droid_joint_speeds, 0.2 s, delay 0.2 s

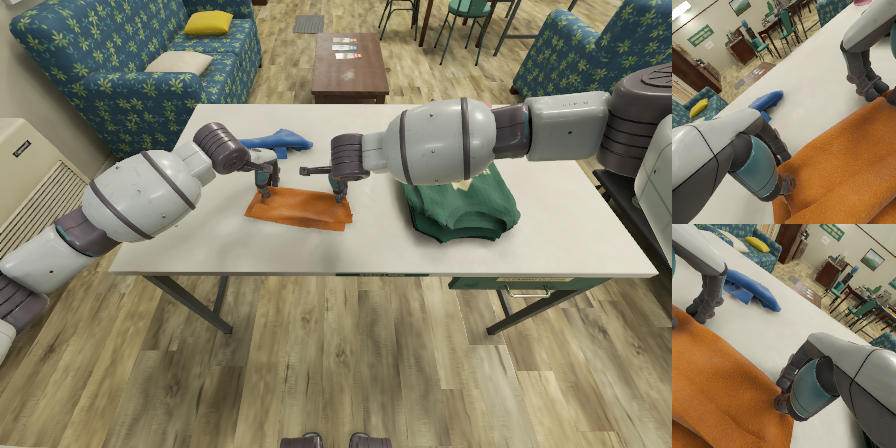R joints 108 30 -111 103 42 -65 93, 723 -9 822, -5 0 -100, 100 -1 -5, 9, tips 21 41 153, 30 73 155, 6 69 155. L joints 65 46 -53 103 39 -66 35, 749 201 823, -4 1 -100, -98 22 4, 22, tips 21 -35 153, 30 -76 155, 6 -79 155. Torso joints 473. Base. Head 0 55. Camera 192 0 1423, 57 0 -82, 0 -100 0

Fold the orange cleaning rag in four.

[0.00, 0.00, 0.00, -0.01, 0.01, 0.00, -0.01, 1.00, 0.001, 0.013, -0.004, 0.000, -0.018, -0.003, 0.000, -0.008, -0.002, 0.02, -0.02, 0.00, -0.04, 0.01, 0.00, -0.02, 0.95, 0.000, -0.015, 0.000, 0.000, 0.020, 0.001, 0.000, 0.020, 0.000, 0.000, 0.000, 0.000, 0.00, 0.00, 0.00]
